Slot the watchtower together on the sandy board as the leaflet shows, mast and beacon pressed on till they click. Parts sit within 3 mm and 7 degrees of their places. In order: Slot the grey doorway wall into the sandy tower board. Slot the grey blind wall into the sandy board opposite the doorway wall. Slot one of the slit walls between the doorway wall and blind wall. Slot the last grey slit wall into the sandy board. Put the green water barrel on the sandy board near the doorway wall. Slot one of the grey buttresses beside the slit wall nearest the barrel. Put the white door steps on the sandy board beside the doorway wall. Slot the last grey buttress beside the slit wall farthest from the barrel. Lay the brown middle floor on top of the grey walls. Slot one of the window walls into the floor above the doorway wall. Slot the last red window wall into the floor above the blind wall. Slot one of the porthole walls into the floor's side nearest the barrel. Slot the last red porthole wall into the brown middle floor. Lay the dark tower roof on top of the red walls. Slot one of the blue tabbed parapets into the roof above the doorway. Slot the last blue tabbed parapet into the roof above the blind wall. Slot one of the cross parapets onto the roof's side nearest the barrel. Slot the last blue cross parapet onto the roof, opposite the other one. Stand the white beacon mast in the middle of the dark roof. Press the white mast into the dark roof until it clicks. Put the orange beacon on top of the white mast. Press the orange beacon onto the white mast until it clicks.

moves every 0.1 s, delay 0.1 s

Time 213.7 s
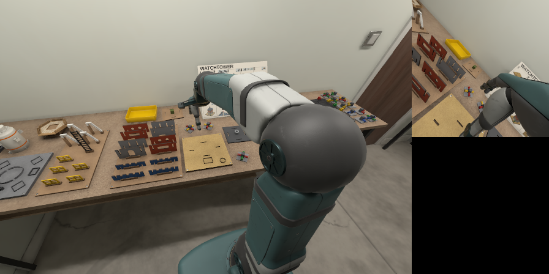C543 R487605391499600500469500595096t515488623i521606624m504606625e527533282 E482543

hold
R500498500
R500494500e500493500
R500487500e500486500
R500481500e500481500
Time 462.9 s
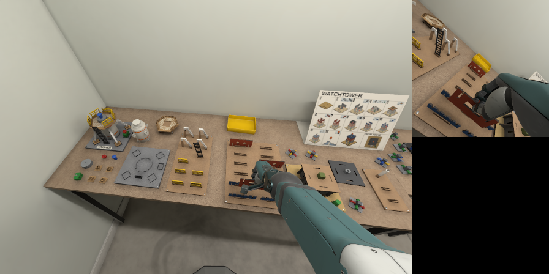C550 R546643317499600499518501598000t515541623i524553625m506553625e533536219 E591550

B506500500
B515500501
B526500503
B536500504
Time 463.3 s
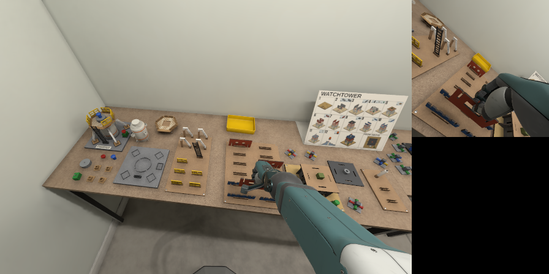C550 R546643317500600499518501598000t515541623i524553625m506553625e535536219 E591550

B545500505
B553500506
B559500507
B563501507
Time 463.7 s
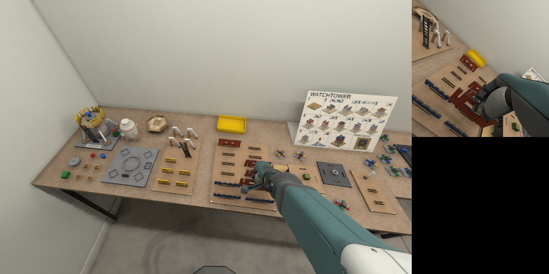C550 R546643317500600499518501598000t515541623i524553625m506553625e534536219 E591550

B566501507
B568500506
B566500505
B563500507
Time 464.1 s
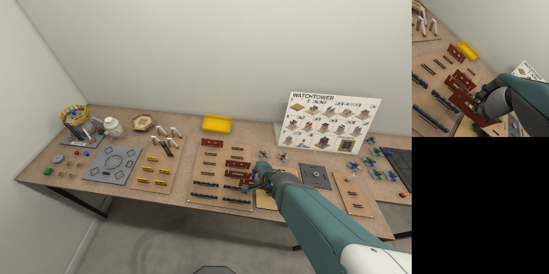C550 R546643317499600499518501598000t515541623i524553625m506553625e533536219 E591550

B559501507
B553500506
B545500503
B535500503
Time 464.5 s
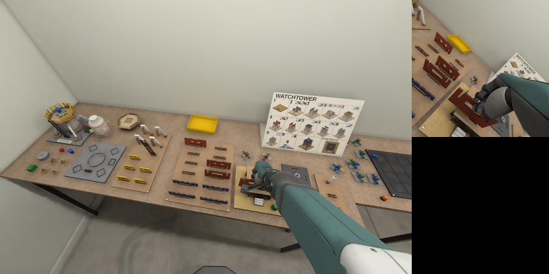C550 R546643317499600499518501598000t515541623i524553625m506553625e533536219 E591550

B526500504
B515500502
hold
hold
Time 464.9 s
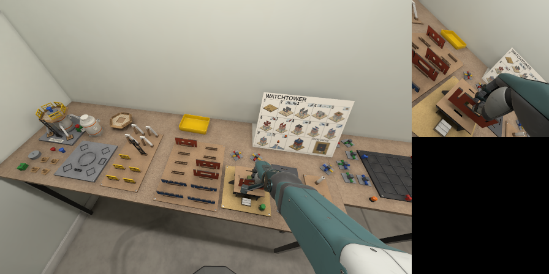C550 R546643317499600499518501598000t515541623i524553625m506553625e532536219 E591550

R493503499503500500500 B500500500
R490508499506501501500
R493511499505501501500
R496511499
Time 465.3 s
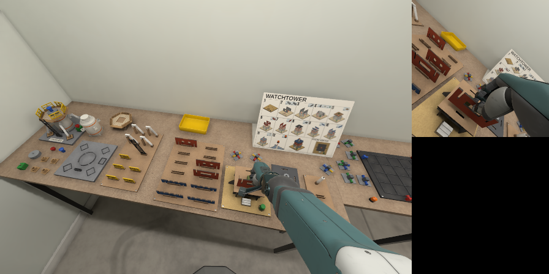C550 R544644317499600504518497598000t515541623i524553625m506553625e532536219 E591550

R498507500501500500500
R500502500
Rt507541474i493476487
hold
